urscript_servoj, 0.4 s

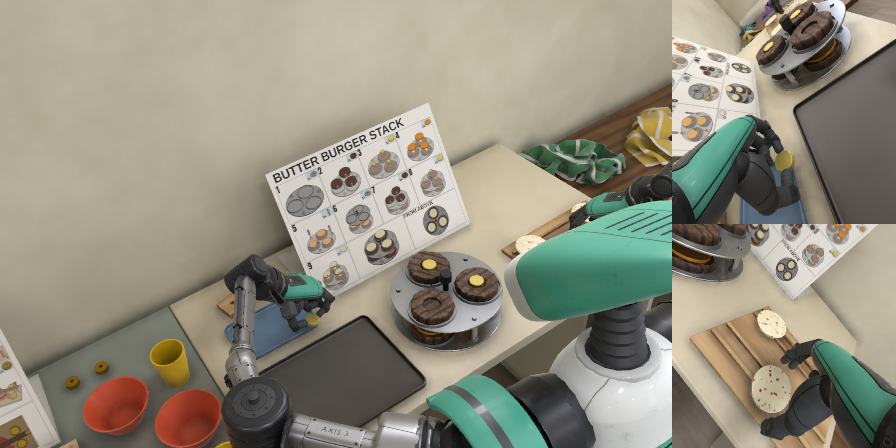R joints 108 102 -101 120 92 -52 -8, 436 -380 47, 0 0 -100, 91 42 0, 80, tips 15 -1 124, 23 94 126, 6 94 126, -10 40 66, -21 39 59. L joints 98 52 -94 74 124 -67 -66, 581 230 32, 0 0 -100, -17 98 0, 12, tips 18 -27 106, 18 -65 108, 6 -44 67, -10 -40 59, -21 -40 54. Torso joints 207. Base. Camera -290 501 1038, 71 -29 -64, -46 -88 -11
servoj([1.8840, 1.7821, -1.7542, 2.1018, 1.6008, -0.9084, -0.1346]) # right
rq_move(43) # right
set_thumb([0.015, -0.001, 0.124]) # right
set_index([0.023, 0.094, 0.126]) # right
set_middle([0.006, 0.094, 0.126]) # right
set_ring([-0.010, 0.040, 0.066]) # right
set_little([-0.021, 0.039, 0.059]) # right
servoj([1.7153, 0.9014, -1.6329, 1.2888, 2.1606, -1.1702, -1.1542]) # left
rq_move(222) # left
set_thumb([0.018, -0.027, 0.106]) # left
set_index([0.018, -0.065, 0.108]) # left
set_middle([0.006, -0.044, 0.067]) # left
set_ring([-0.010, -0.040, 0.059]) # left
set_little([-0.021, -0.040, 0.054]) # left
set_torso([0.207])
set_base([0.000, 0.000, 0.0000])

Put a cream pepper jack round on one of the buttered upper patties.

servoj([1.8855, 1.7833, -1.7522, 2.1032, 1.6010, -0.9106, -0.1340]) # right
rq_move(44) # right
set_index([0.024, 0.094, 0.126]) # right
set_middle([0.006, 0.093, 0.125]) # right
set_little([-0.021, 0.039, 0.060]) # right
servoj([1.8443, 1.0187, -1.7285, 1.7309, 1.9140, -0.9032, -0.5166]) # left
rq_move(255) # left
set_thumb([0.018, -0.031, 0.105]) # left
set_index([0.019, -0.059, 0.105]) # left
set_middle([0.006, -0.044, 0.063]) # left
set_ring([-0.010, -0.041, 0.057]) # left
set_little([-0.021, -0.041, 0.051]) # left
set_base([0.000, 0.000, -0.0001])
